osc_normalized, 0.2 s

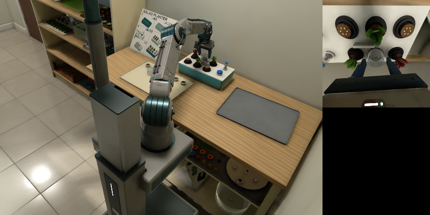R 778 223 127, 33 4 -94, -13 99 0, 59. Base. Camera -504 -473 906, 59 47 -66, 65 -76 4

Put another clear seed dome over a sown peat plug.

[-0.073, 0.041, 0.161, -0.008, 0.021, 0.022, -0.07, 0.000, 0.000, 0.000]
